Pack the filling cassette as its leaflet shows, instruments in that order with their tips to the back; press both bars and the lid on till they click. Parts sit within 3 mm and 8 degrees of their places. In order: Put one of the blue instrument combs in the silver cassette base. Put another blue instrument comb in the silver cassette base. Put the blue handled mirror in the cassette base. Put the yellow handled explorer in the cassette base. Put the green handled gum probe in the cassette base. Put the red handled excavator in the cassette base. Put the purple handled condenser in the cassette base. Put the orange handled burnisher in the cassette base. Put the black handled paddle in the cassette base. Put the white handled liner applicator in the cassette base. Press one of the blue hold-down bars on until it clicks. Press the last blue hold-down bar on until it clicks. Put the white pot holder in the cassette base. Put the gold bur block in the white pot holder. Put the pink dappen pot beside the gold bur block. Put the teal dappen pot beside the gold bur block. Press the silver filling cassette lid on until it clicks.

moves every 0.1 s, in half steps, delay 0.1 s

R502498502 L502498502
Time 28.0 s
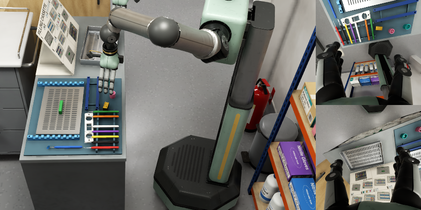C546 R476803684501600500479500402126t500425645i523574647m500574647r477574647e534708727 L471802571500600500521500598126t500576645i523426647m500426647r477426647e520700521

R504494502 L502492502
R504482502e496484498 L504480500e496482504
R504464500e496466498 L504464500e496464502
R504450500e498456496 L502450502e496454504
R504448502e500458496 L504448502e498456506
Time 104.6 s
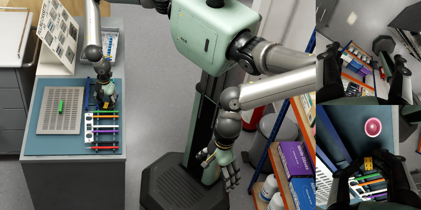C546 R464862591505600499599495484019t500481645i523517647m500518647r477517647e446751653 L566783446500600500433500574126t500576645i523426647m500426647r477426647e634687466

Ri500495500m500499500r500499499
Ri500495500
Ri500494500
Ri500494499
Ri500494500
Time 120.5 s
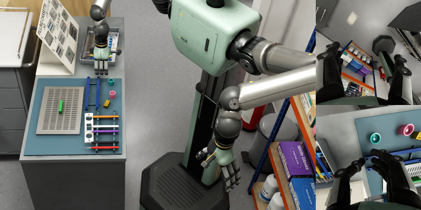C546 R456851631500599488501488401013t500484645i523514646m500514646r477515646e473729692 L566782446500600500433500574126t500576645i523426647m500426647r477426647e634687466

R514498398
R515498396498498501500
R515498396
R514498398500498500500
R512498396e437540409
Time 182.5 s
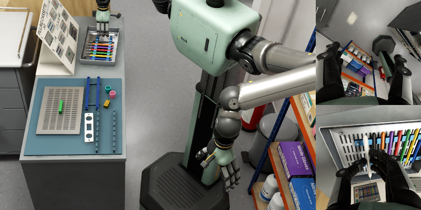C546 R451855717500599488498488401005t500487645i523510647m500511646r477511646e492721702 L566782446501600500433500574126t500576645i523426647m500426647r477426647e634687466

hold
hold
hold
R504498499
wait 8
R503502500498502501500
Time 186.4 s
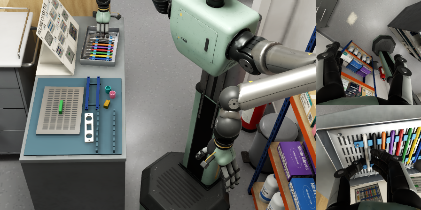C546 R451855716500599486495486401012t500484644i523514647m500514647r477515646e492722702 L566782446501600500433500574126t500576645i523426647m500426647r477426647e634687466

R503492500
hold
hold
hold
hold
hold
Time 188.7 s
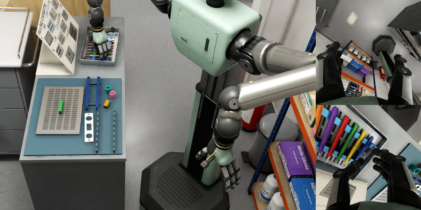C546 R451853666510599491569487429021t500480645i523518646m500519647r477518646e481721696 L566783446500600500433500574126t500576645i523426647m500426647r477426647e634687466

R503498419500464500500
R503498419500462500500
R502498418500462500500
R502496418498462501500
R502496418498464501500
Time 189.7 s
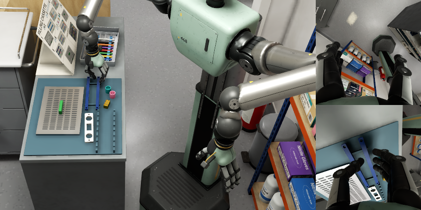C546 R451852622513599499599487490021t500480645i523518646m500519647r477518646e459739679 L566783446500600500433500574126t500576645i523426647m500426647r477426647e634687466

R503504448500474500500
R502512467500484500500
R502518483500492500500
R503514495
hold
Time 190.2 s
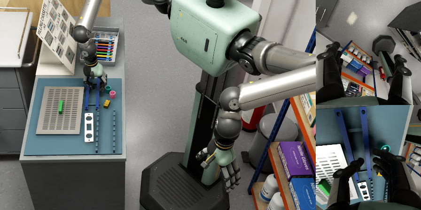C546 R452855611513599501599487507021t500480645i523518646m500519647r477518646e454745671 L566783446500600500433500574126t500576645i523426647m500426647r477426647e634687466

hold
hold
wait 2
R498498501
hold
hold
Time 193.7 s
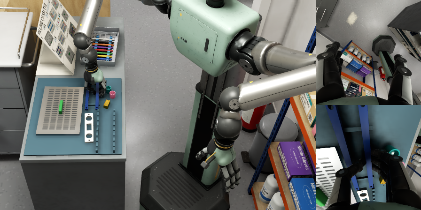C546 R451863611512599501599488507008t500487645i523513646m500513647r477513646e454748670 L566783446500600500433500574126t500576645i523426647m500426647r477426647e634687466

R501468507
R499464527
R498470548
R492478575500502500500
R489488593
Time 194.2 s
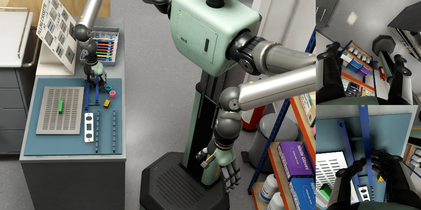C546 R450855621512599501599488506008t500487645i523513646m500513647r477513646e459740678 L566783446500600500433500574126t500576645i523426647m500426647r477426647e634687466

R489492605500504500500
R489494608
R489494608500504503500e544458544
R489492605e545464538
R487490607498504501500
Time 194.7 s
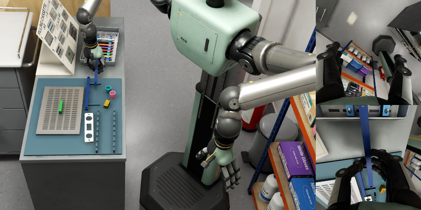C546 R447854650511599501599489503008t500487645i523513646m500513647r477513646e471729690 L566783446500600500433500574126t500576645i523426647m500426647r477426647e634687466

R489492608
R490494610501504502500
R489492605
R489492608500504503500
R489492603
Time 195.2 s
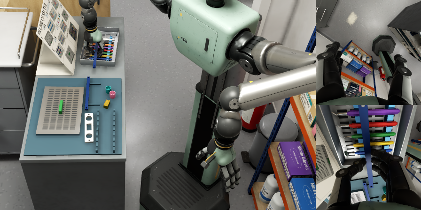C546 R443852679510600500600490500008t500487645i523513646m500513647r477513646e479720695 L566782446500600500433500574126t500576645i523426647m500426647r477426647e634687466

R493496592501502502500e514492507
R493500573501502502500e505502503
R494510546e497508500
R499516524
R501512507
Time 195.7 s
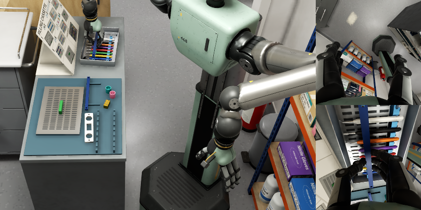C546 R441854695509600500600491498008t500487645i523513646m500513647r477513646e480721695 L566782446500600500433500574126t500576645i523426647m500426647r477426647e634687466

hold
hold
hold
hold
hold
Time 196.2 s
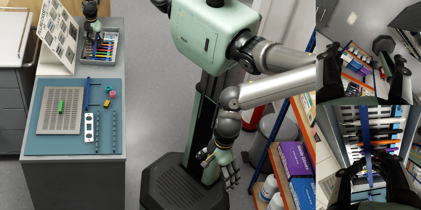C546 R441855696509600500600491498008t500487645i523513646m500513647r477513646e479721695 L566782446500600500433500574126t500576645i523426647m500426647r477426647e634687466

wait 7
R502502499500502497500
R500504500499504496500
R501508502499504496500
R503512500
R503516500
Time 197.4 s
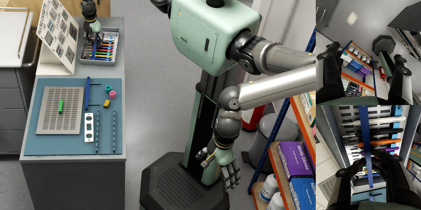C546 R441856696512599500599488496008t500487644i523513646m500513647r477513646e478723694 L566782446500600500433500574126t500576645i523426647m500426647r477426647e634687466

R503516500
R503512500t500522489i500488495r500488495
R503508500
R503508500501500502500
R503510500
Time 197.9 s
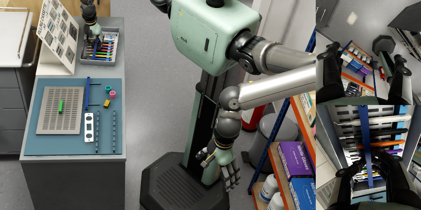C546 R441860696512599500599488496008t500487645i523513646m500513647r477513646e475725693 L566782446500600500433500574126t500576645i523426647m500426647r477426647e634687466

R503510500
R502514499
R502518499
R502520499t500523488i500489496
R503518500
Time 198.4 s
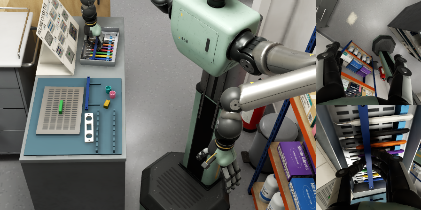C546 R441861696511599500599489496008t500488644i523513646m500513646r477513646e474726693 L567783445500600500433500574126t500576645i523426647m500426647r477426647e634687466

hold
R503512500
R503506500
R503500500
R503496500
R503494500
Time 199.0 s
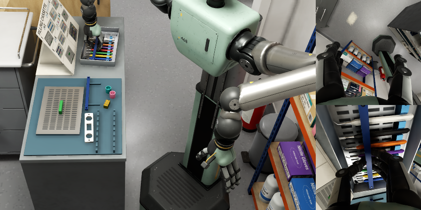C546 R441861696511599500599489496008t500488644i523513646m500513647r477514646e475725693 L566783446500600500433500574126t500576645i523426647m500426647r477426647e634687466

R503492500
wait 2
Rt500512495i500494498m500493498r500494498
Rt500500499i500499500m500499500r500499500
Rt500499500i500501500m500501500r500501500
hold
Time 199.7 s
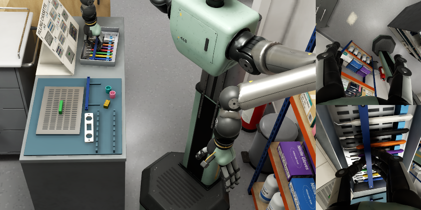C546 R441860696512599500599488496012t500485645i523514647m500514647r477515647e475725693 L566782446501600500433500574126t500576645i523426647m500426647r477426647e634687466

Rt500500499i500501499m500501499r500501499
Ri500501500m500501500r500501500
Rt500499500i500502500m500502500r500502500
Rt500499500
R503490497
R503474497r500499500
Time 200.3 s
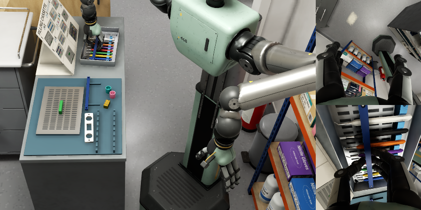C546 R441859696511599500599489496015t500484645i523516647m500517647r477517646e476724693 L566782446501600500433500574126t500576645i523426647m500426647r477426647e634687466

R504466486t500499500r500499500
R505468465500498500500t500498500
R501476439500498503500r500501500
R501488416500498503500r500501500
R501494401500496503500e492512496
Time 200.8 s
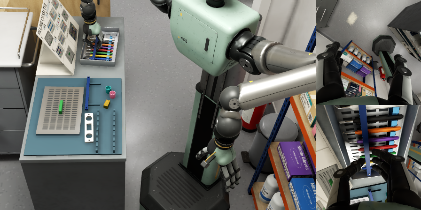C546 R441853684510600500599490497017t500482645i523517647m500517647r477517646e478721695 L566782446500600500433500574126t500576645i523426647m500426647r477426647e634687466

R501498392500496503500e488520495
R501498392499496506500
R503498391499496506500
R503498391500496503500
R501498392500496503500
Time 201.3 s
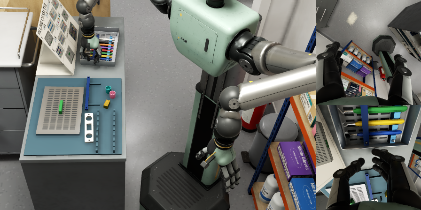C546 R441853654506600500600494501017t500482645i523517647m500517647r477517646e472727691 L566782446500600500433500574126t500576645i523426647m500426647r477426647e634687466

R501498392498496504500
R503498391499496506500
R503498394501496504500
R501496392500496503500
R501498401500496503500
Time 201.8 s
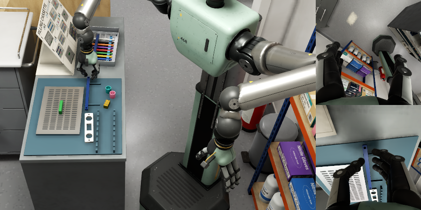C546 R440852625502600500600498505017t500482645i523517647m500517647r477517646e461737681 L566783446500600500433500574126t500576645i523426647m500426647r477426647e634687466

R501502413500496503500
R502508436500498503500
R502516465
R503516487
R503510497
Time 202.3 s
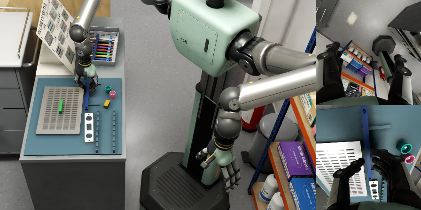C546 R440855610501600501600499507017t500482645i523517647m500517647r477517646e454745671 L566783445500600500433500574126t500576645i523426647m500426647r477426647e634688466

hold
hold
R501498502
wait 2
R500498503
hold
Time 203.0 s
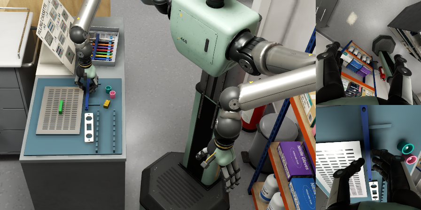C546 R440856610501600500600499507017t500482645i523517647m500517647r477517646e454745671 L566783446500600500433500574126t500576645i523426647m500426647r477426647e634688466

hold
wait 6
R503504500t500498500i500502500m500502500r500501500
R506512501
R506518501
R506518501500500503500r500501500
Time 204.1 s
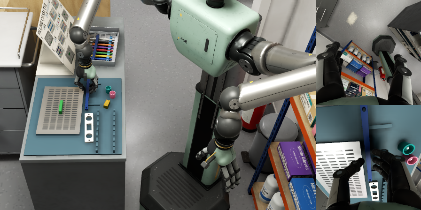C546 R440857610501600500600499507020t500481645i523518647m500518647r477518646e454746671 L566783446500600500433500574126t500576645i523426647m500426647r477426647e634688466

R503516500e495502491
R503512500
R504506499
R510506502
R510506502
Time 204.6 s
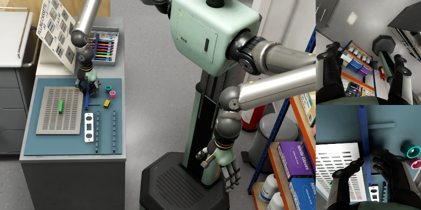C546 R441861610499600500600501507021t500480645i523519647m500519647r477518646e454747670 L566783446500600500433500574126t500576645i523426647m500426647r477426647e634687466

R510508502
R510506502
R508504501
R506502501
hold
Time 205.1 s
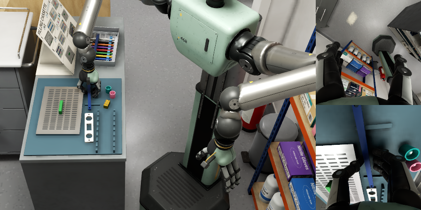C546 R443863610499600500600501507021t500480645i523519647m500519647r477518646e454747669 L566783446500600500433500574126t500576645i523426647m500426647r477426647e634687466

hold
R501498502t500501500i500498500m500497500r500499500
Rt500505500i500495500m500494500r500495500
hold
Ri500495500m500494499r500495500
Rt500505500i500495500m500494499r500495500
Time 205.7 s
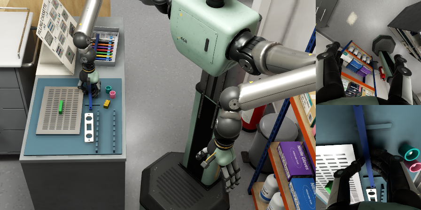C546 R443863610499600500600501507012t500483645i523514647m500513647r477515647e454747670 L566783446500600500433500574126t500576645i523426647m500426647r477426647e634687466

Rt500499500i500495500m500499500r500501500
Ri500495500r500501500
Rt500506498i500498499m500496499r500497499
Rt500516494i500494497m500492497r500491497
Rt500524489i500491495m500488495r500487495
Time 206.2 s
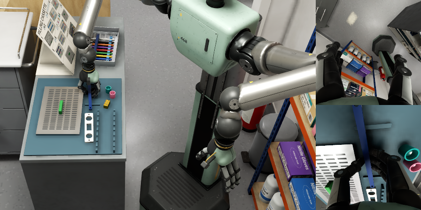C546 R443863610499600500600501507010t500484645i523511647m500512647r477513647e454747670 L566783446500600500433500574126t500576645i523426647m500426647r477426647e634687466

R501496502t500524488i500489495m500487494r500487495
R503482503i500488495m500486494r500487495
R504468507
R506464526499500498500
R512470549500500497500
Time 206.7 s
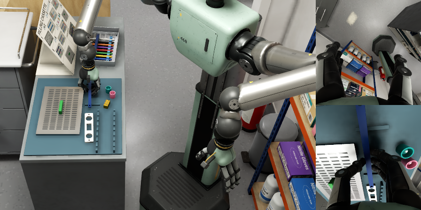C546 R443858613500600500600500507008t500486644i523511647m500512647r477513646e455744673 L566783446500600500433500574126t500576645i523426647m500426647r477426647e634687466

R516478575500502497500
R520488593
R523492606500504497500
R521494607500504497500
R521494610500504497500
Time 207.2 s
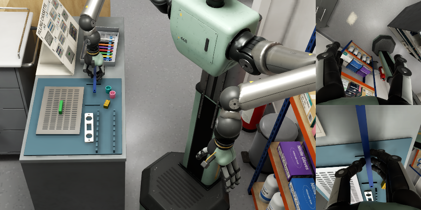C546 R448854637502600500600498504008t500486644i523511647m500512647r477512646e467731687 L566782446500600500433500574126t500576645i523426647m500426647r477426647e634687466

R523492609e557454544
R521492607499502496500e553456536
R523492609499504496500
R524492610500504497500
R523494609
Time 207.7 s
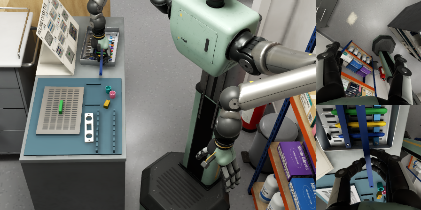C546 R454853666505600500600495501008t500486644i523511647m500512647r477512646e481719696 L566782446500600500433500574126t500576645i523426647m500426647r477426647e634687466

R520494606499504498500
R522492604500504497500e530478511
R520494593500502497500
R517500574
R511510548500502500500
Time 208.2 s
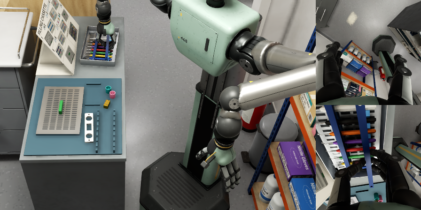C546 R459852692507600499600493499008t500486644i523511647m500512647r477512646e488712698 L566782446500600500433500574126t500576645i523426647m500426647r477426647e634687466

R506518523
R503514510
hold
hold
hold
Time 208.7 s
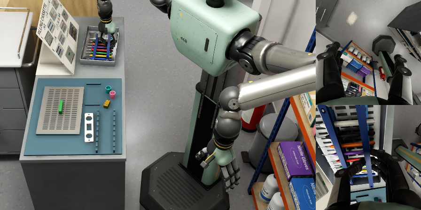C546 R460855695507600499600493498008t500486644i523511647m500512647r477512646e487714698 L566783446501600500433500574126t500576645i523426647m500426647r477426647e634687466

hold
hold
R502498499
R503500497
hold
hold
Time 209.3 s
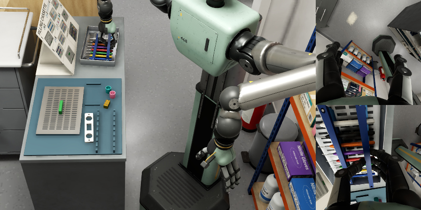C546 R460855695507600500600493498008t500486644i523511647m500512647r477512646e487714698 L566783446500600500433500574126t500576645i523426647m500426647r477426647e634687466

hold
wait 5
R503498500502504499500
R504500502503508500500
R504506502
R503512500t500522489i500487494
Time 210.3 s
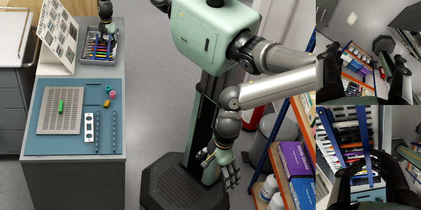C546 R460856695507600501600493495008t500486644i523511647m500512647r477512646e486714698 L566783446500600500433500574126t500576645i523426647m500426647r477426647e634687466

R502516499500502500500
R500516500
R501512502
R503510500
R503510500
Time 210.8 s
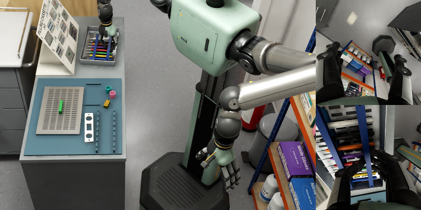C546 R460860695508600501600493494008t500486644i523511646m500512647r477513646e484717697 L566783446500600500433500574126t500576645i523426647m500426647r477426647e634687466

R503510500
R501510502
R501514502
R501516502
R501518502
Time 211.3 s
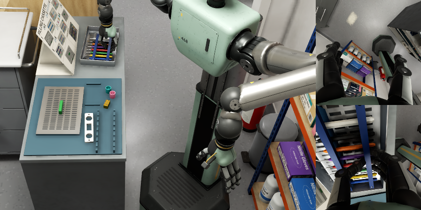C546 R460861695507600501600493494008t500486644i523511646m500512647r477513646e482719697 L567783445500600500433500574126t500576645i523426647m500426647r477426647e634687466

hold
R501514502
R501510502
R501504502
R501498502
R501494502
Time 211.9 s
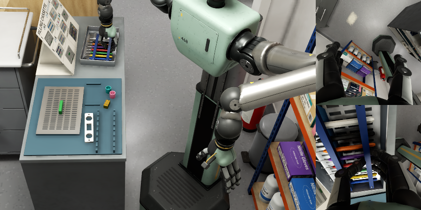C546 R460861695507600501600493494008t500486644i523511646m500512647r477513646e483718697 L566783446500600500433500574126t500576645i523426647m500426647r477426647e634687466

R503492503e509498505
R503490503
hold
hold
hold
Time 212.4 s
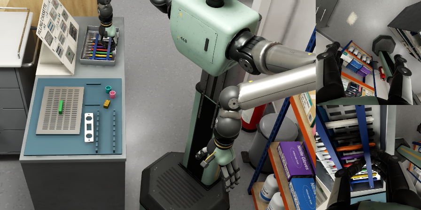C546 R460860695507600500600493494008t500486644i523511646m500512647r477513647e484718698 L566782446501600500433500574126t500576645i523426647m500426647r477426647e634687466

Rt500517492i500491496m500490496r500490496
Rt500506498i500497499m500496499r500497499
Rt500499500i500501500m500501500r500501500
hold
Rt500500499m500501499
Rt500500499i500501499r500501499
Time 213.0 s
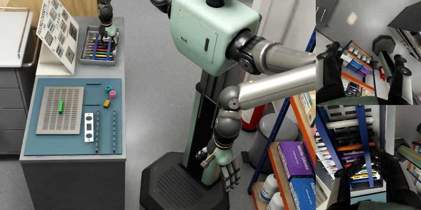C546 R460859695507600501600493494012t500483645i523513647m500514647r477514647e484717698 L566782446500600500433500574126t500576645i523426647m500426647r477426647e634687466

Rt500498500i500503500m500502500r500502500
Rt500498500i500502500m500502500
R503498497
R502490499i500502500m500503500r500501500
R503480500m500502500
R503470500i500502500
